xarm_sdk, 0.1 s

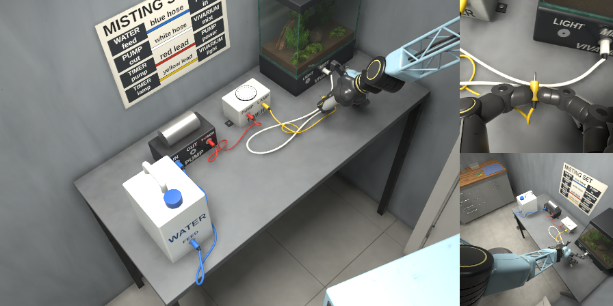R 880 -199 65, 61 23 -76, 43 -90 8, 4, tips 0 -17 159, 30 126 156, 0 11 160, -30 114 166. Camera -18 392 1106, 61 -17 -78, -36 -93 -8
arm.set_servo_cartesian([880.2, -199.2, 64.9, 174.2, -40.1, 29.5])
arm.set_gripper_position(22)
arm.move_thumb(0.0, -16.6, 158.5)
arm.move_index(30.3, 125.9, 155.9)
arm.move_middle(0.0, 10.6, 160.4)
arm.move_ring(-30.3, 114.5, 165.7)

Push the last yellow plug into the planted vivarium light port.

arm.set_servo_cartesian([928.6, -215.2, 52.7, 172.7, -39.9, 21.4])
arm.set_gripper_position(0)
arm.move_thumb(0.0, -1.8, 149.0)
arm.move_index(30.3, 126.0, 156.1)
arm.move_middle(0.0, -12.2, 145.2)
arm.move_ring(-30.3, 115.9, 164.9)
